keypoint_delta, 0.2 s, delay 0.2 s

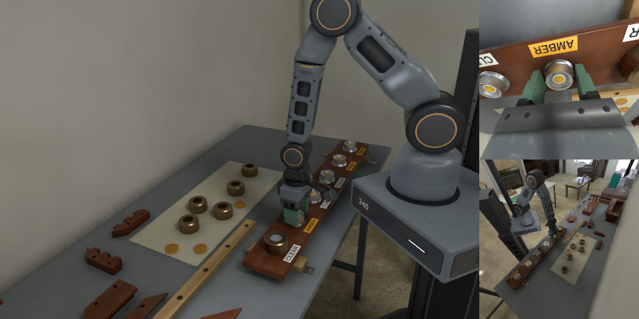R 115 609 867, 0 100 -1, -51 -1 -86, 53. Base. Camera 1474, -3 45 89, 100 6 0

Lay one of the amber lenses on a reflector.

R458470491498500496503501505 B500500500
